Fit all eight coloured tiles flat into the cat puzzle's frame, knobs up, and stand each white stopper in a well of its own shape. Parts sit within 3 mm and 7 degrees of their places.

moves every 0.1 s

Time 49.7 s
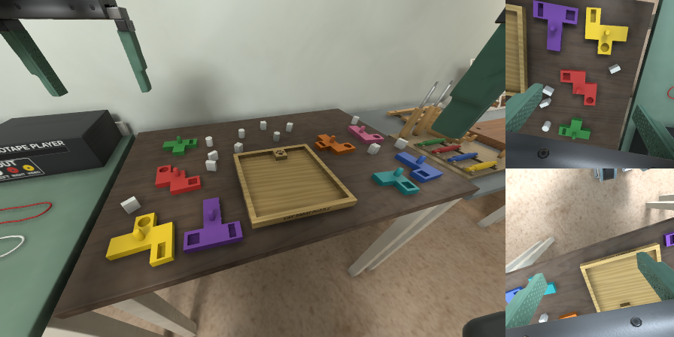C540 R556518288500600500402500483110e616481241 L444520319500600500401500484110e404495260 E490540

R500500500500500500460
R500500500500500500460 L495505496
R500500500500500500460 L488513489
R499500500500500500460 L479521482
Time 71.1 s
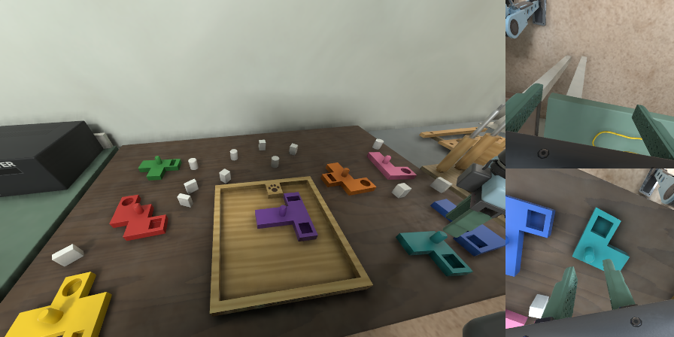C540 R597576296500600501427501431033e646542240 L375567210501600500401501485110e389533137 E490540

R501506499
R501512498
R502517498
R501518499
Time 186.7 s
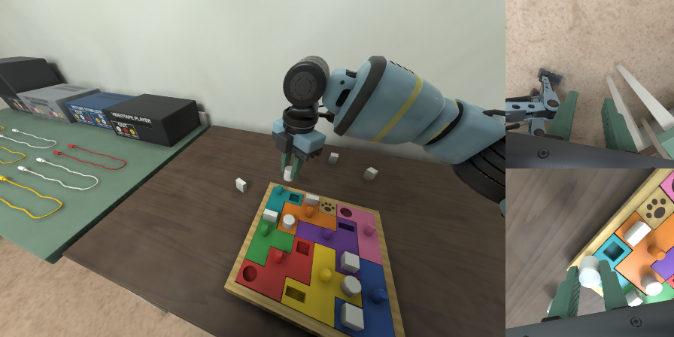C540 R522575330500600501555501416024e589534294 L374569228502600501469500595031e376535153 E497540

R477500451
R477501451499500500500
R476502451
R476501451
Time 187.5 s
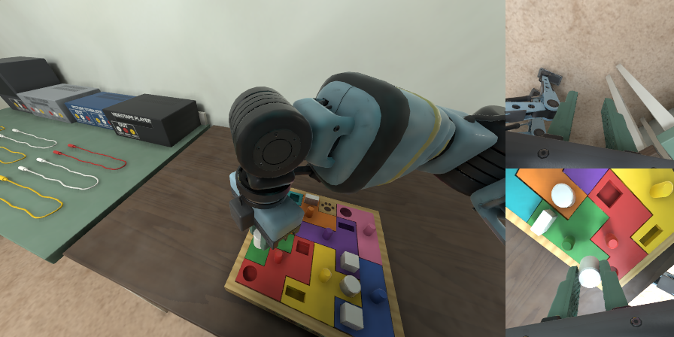C540 R501577288500600501555501416024e578533297 L374570228502600501469500595031e376536153 E497540

R484512466e480505504
R490515478e486509503
R494515489e493508502
R498510496
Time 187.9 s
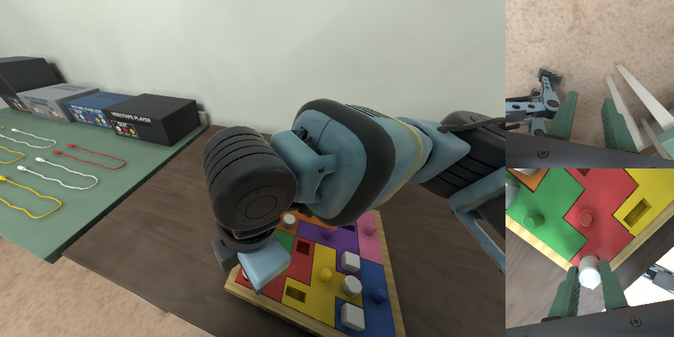C540 R497582279500600500554500416024e572535298 L374569228501600501469500595031e376535153 E497540

R500503499
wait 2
R500501501
R500503501
R500505501
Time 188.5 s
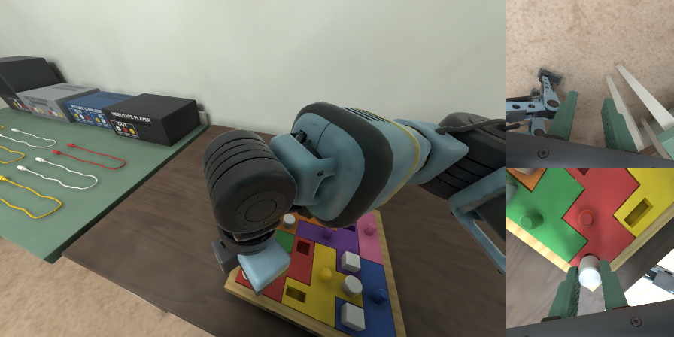C540 R497583279500600500555500416024e572535298 L374569228502600501469500595031e376535153 E497540

R500507500
R500508500
R500509500
R501506500
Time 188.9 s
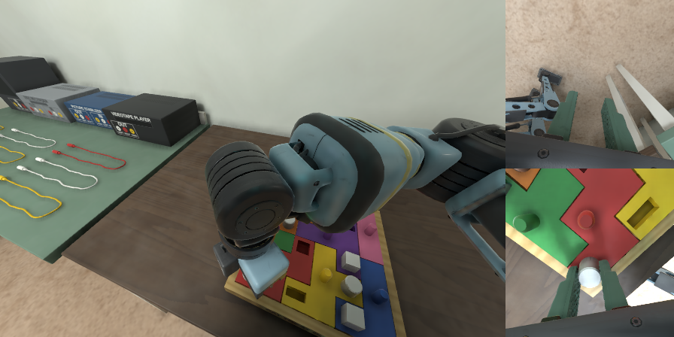C540 R497586279500600500555500416024e572538298 L374569228502600501469500595031e376535153 E497540

hold
hold
hold
R500501500500500499513
hold
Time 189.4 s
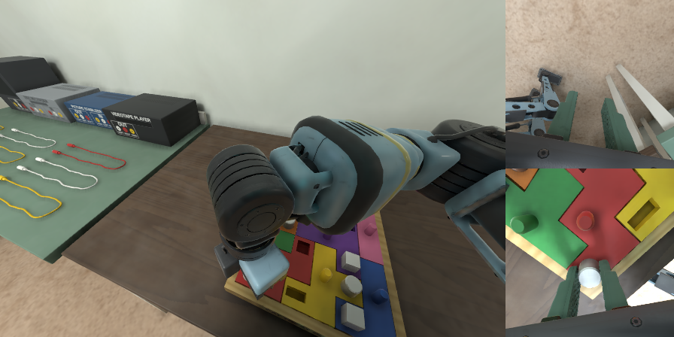C540 R498586279500600500555500416030e572538298 L374569228502600501469500595031e376535153 E497540

hold
hold
R500493500
R500482500
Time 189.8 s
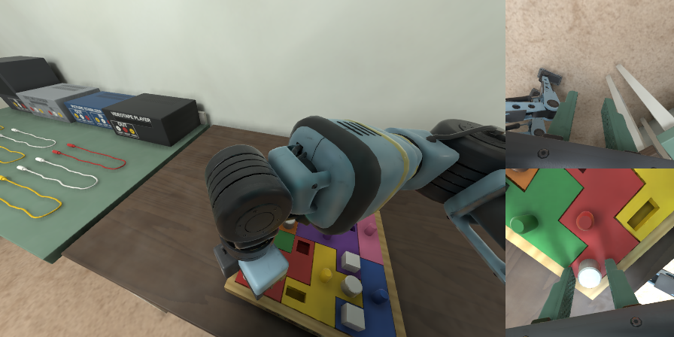C540 R498586279500600500555500416037e571537298 L374569228502600501469500595031e376535153 E497540

R504476503
R510476508
R520480515500501500500
R531487523e535496493
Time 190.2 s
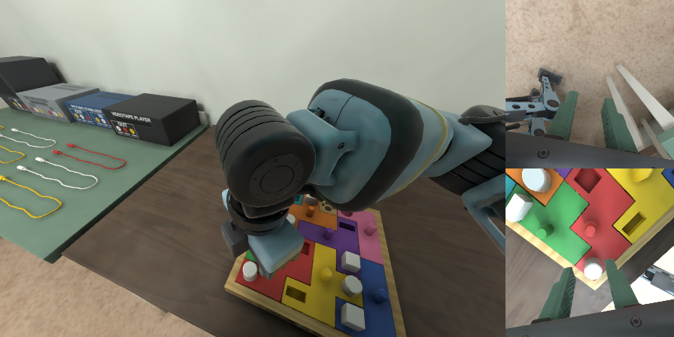C540 R502576283500600500554500416037e577533297 L374569228502600501469500595031e376535153 E497540

R538494528e543500490
R541498530500501500500e545503487
R542500531
R543500532500501500500
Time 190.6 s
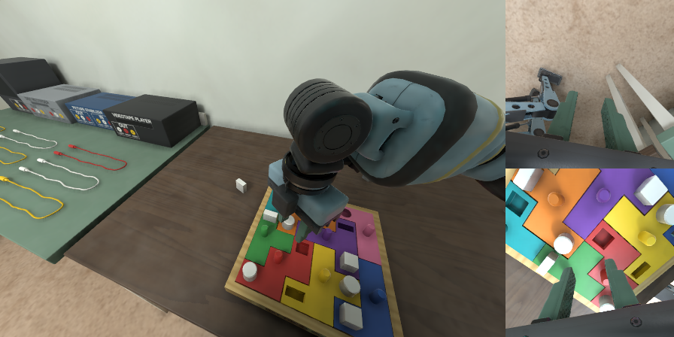C540 R520575296500600500553500415037e595535292 L374570228502600501469499595031e376536153 E497540

R543501531
R542500531
R542499532501501500500
R542499532
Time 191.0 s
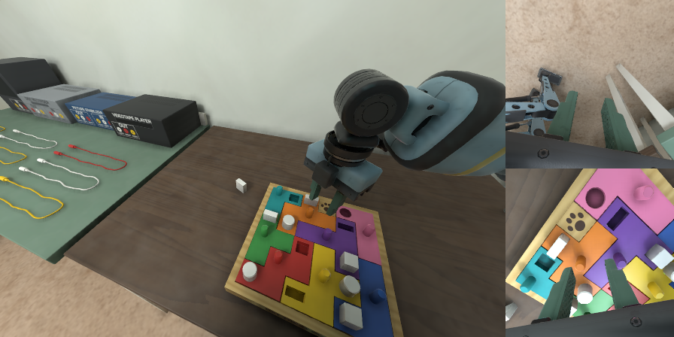C540 R537576308500600500552500415037e610538285 L374570228502600501469500595031e376536153 E497540

R542500531500501499500
R542500531500501499500e517499487
R541500532e515499488
R541499532501501500500e511501491
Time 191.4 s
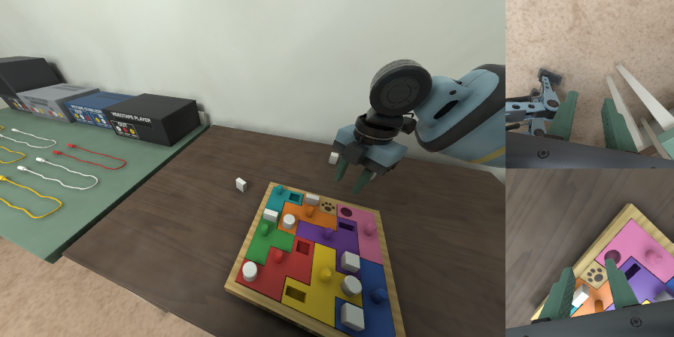C540 R558575324500600500551500414037e617538278 L374569228502600501469500595031e376535153 E497540

R542499532e508500493
R542500532500501500500e506500494
R541501532e501499499
R540505532500501500500e498501502
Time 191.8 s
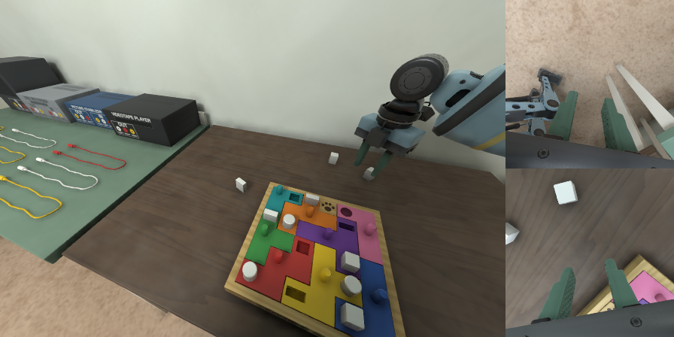C540 R575574336500600500550500414037e620538276 L374569228502600501469499595031e376535153 E497540

R537509530e496502504
R532514526501501499500
R524517519
R513518512
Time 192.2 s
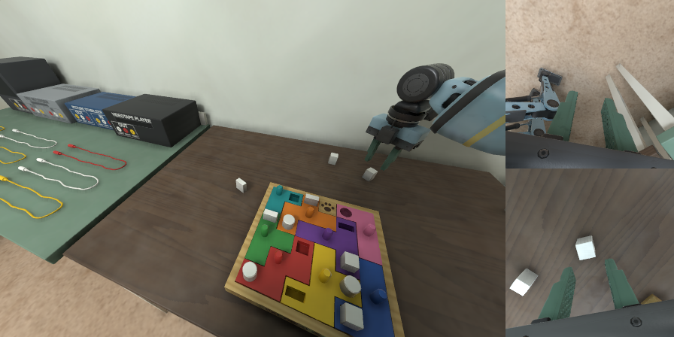C540 R592581348501600499549499413037e618540278 L374569228502600501469500595031e376536153 E497540

R505513506
R501506502
hold
hold
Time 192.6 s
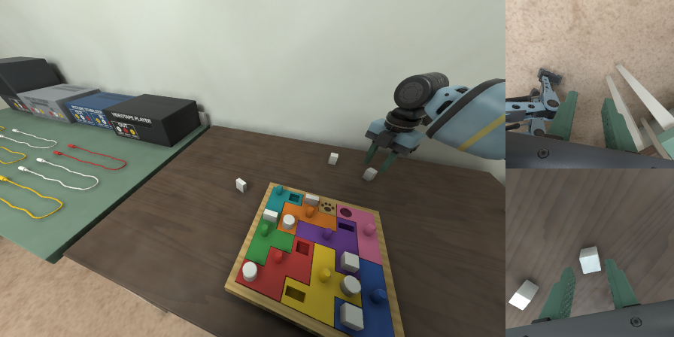C540 R593584350501600500549499413037e618541278 L374569228502600501469500595031e376536153 E497540

hold
R500506500
R501511500
R501514500
